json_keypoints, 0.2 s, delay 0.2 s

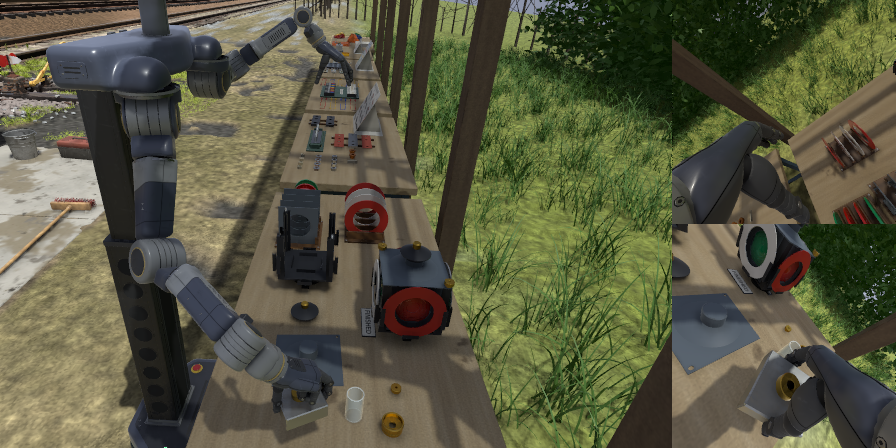R 426 -501 89, 1 -1 -100, 91 43 0, 84, tips 15 -2 125, 24 98 126, 6 97 125, -10 42 56, -22 42 51. L 446 516 535, 0 0 -100, -100 0 0, 96, tips 15 12 123, 21 -106 124, 4 -106 125, -13 -107 122, -28 -104 102. Base. Camera 480 -1100 841, 0 87 -48, 100 2 5
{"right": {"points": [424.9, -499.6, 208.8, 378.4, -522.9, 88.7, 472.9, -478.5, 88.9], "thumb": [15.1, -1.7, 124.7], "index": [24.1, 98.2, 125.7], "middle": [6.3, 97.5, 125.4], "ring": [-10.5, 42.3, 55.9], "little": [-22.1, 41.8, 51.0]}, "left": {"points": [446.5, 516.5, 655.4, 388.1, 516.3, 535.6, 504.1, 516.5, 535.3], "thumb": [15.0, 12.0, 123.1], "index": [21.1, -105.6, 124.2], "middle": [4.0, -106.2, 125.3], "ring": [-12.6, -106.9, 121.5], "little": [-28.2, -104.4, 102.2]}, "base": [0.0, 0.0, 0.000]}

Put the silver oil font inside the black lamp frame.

{"right": {"points": [422.2, -436.3, 279.1, 384.4, -460.7, 159.2, 460.1, -413.0, 159.0], "thumb": [17.9, 44.9, 119.6], "index": [22.8, 75.9, 127.7], "middle": [5.7, 73.6, 123.3], "ring": [-10.7, 42.5, 55.7], "little": [-21.7, 41.8, 50.9]}, "left": {"points": [445.9, 516.9, 655.3, 387.8, 516.7, 535.4, 503.8, 516.9, 535.3]}, "base": [-0.2, 0.0, 0.000]}
